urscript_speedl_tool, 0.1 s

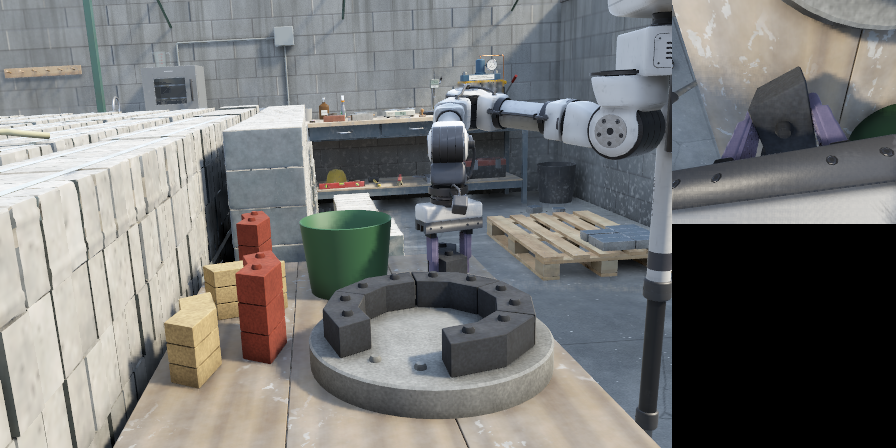R 190 332 1080, 0 100 -1, -96 0 -27, 50. Base. Camera 389, -1 22 98, 100 5 0

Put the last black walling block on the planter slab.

speedl(in_tool([0.060, 0.031, -0.181, 0.00, 0.00, 0.00]), a=5)
rq_move(169)
set_base([0.000, 0.000, 0.00])
